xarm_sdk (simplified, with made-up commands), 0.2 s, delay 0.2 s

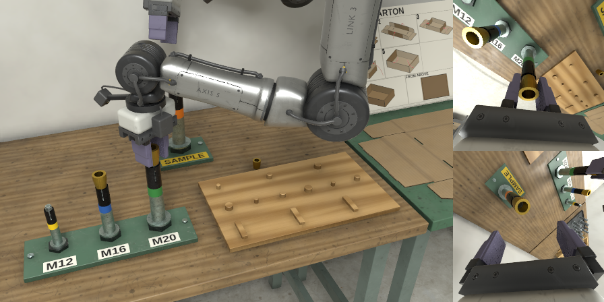R 480 -1 301, -8 41 -91, -25 87 41, 94. L 353 289 186, 0 0 -100, -28 -96 0, 29. Base. Camera -68 915 672, 33 -77 -55, -92 -39 -1
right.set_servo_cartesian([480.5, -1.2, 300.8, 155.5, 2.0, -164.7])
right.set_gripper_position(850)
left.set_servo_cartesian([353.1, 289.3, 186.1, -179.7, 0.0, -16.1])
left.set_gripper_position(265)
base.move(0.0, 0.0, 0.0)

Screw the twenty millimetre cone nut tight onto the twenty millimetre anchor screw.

right.set_servo_cartesian([480.5, -0.7, 300.8, 155.5, 2.0, -164.7])
left.set_servo_cartesian([353.5, 290.3, 186.0, -179.9, 0.2, -65.8])
left.set_gripper_position(188)
